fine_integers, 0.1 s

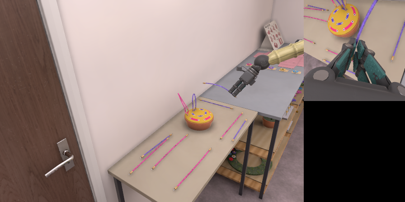R 696 -411 186, 49 44 -76, 9 -89 -45, 7. Base. Camera 282 864 847, 56 -68 -48, -79 -61 -8
69553,-41081,18630,-25693,390,-7029,686,0,0,0

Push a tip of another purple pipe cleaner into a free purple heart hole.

70017,-39363,20219,-25285,1011,-8498,368,-15,0,-7
